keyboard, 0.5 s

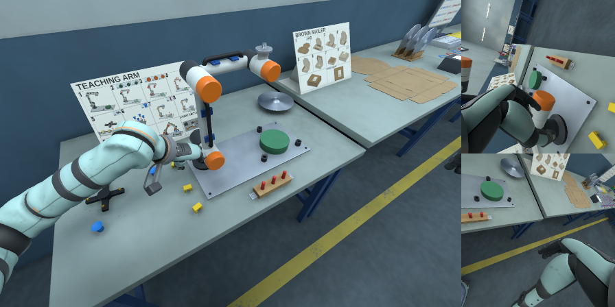R 347 225 164, -19 94 -28, 53 34 77, 81, tips 13 -10 103, 18 89 104, 3 90 105. L -110 402 345, -14 92 36, -89 4 -45, 25, tips 13 -13 104, 13 -65 105, 5 -36 62. Base. Head 0 36. Camera 552, 0 72 69, 100 0 0

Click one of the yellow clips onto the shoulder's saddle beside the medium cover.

L> a35 f90 w13 k17 e4 l5
